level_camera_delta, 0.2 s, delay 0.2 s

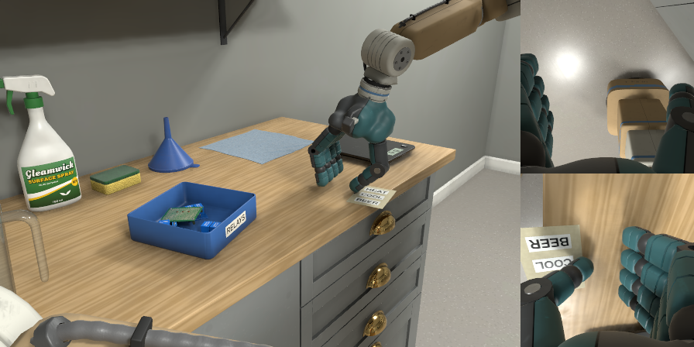R 168 347 880, -24 96 14, -82 -28 50, 34, tips 0 -32 180, 43 28 183, 14 28 183, -14 28 183, -43 28 183. L -123 394 112, 0 100 0, -3 0 100, 156, tips 0 97 180, 43 -93 183, 14 -93 183, -14 -93 183, -43 -93 183. Camera 382, -1 36 93, 100 3 0

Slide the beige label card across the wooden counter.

R492489498500498502504t500497500i500500500m500500500r500500500l500500500 L500500500
